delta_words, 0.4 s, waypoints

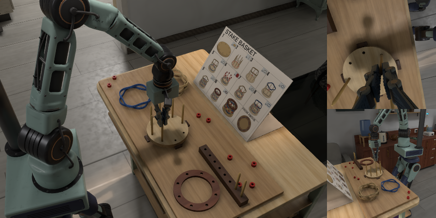R -1 894 849, -1 100 1, -89 0 -46, 6. Base. Camera 1874, 0 70 71, 100 0 0

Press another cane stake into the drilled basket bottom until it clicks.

R down 21 tipaway 0 close 6
